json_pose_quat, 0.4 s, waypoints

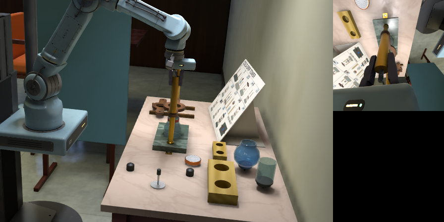R 571 -60 268, 0 0 -100, -99 -15 0, 25. Camera 671 -1547 702, -7 94 -35, 99 10 7
{"arm": {"position": [0.571, -0.060, 0.268], "rotation": [0.001, -0.759, 0.651, 0.003], "gripper": 0.025}}

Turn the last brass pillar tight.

{"arm": {"position": [0.571, -0.053, 0.268], "rotation": [0.001, -0.587, 0.810, 0.002], "gripper": 0.000}}
